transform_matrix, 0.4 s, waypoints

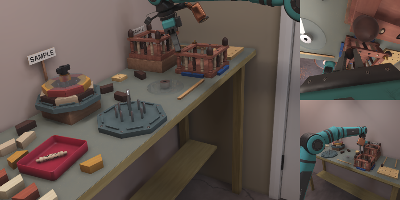R 828 75 971, -17 -18 -97, 70 -71 1, 22. Camera -127 950 1324, 73 -55 -41, -63 -77 -9
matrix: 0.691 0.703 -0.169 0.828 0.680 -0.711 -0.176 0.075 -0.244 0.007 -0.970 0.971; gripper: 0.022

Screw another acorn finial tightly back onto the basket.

matrix: 0.348 0.934 -0.083 0.828 0.905 -0.358 -0.231 0.075 -0.246 0.005 -0.969 0.970; gripper: 0.037
